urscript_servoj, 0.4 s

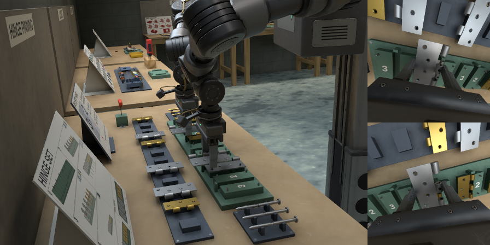R joints 82 1 -114 88 -72 -9 -15, 467 -55 73, 2 -10 -99, 24 -97 10, 65. L joints 82 36 -118 118 -57 -21 1, 399 218 73, 2 -10 -99, 24 -97 11, 65. Torso joints 925. Base. Camera 439 1233 514, 3 -95 -31, -100 -1 -6
servoj([1.4286, 0.0135, -1.9885, 1.5373, -1.2490, -0.1573, -0.2698]) # right
rq_move(105) # right
servoj([1.4254, 0.6238, -2.0584, 2.0646, -0.9910, -0.3697, 0.0103]) # left
rq_move(105) # left
set_torso([0.925])
set_base([0.000, 0.000, 0.0000])

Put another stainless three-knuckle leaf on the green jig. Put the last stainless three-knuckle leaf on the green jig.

servoj([1.4197, -0.2310, -2.0123, 1.5268, -1.2730, -0.1353, -0.0319]) # right
rq_move(128) # right
servoj([1.4008, 0.9009, -2.1218, 2.2445, -0.9351, -0.4842, -0.1502]) # left
rq_move(128) # left
